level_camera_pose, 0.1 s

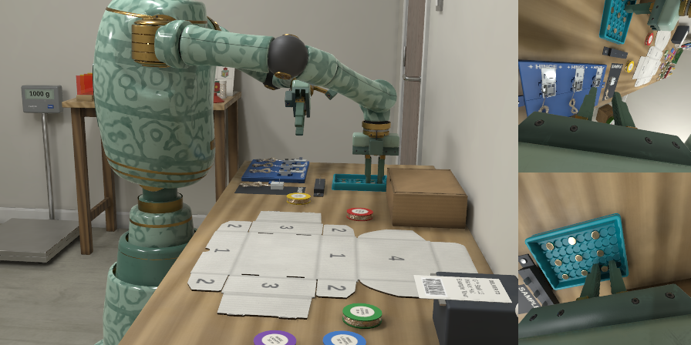R 285 414 1588, 0 100 0, 99 0 -13, 17. L 108 306 1764, -10 70 -71, -9 -72 -69, 29. Base. Camera 1252, 0 24 97, 100 0 0
R571604647500600500599500487017 L527577691490570429491428431029 B500500500

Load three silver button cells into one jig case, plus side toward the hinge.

R571604647500600500599500487009
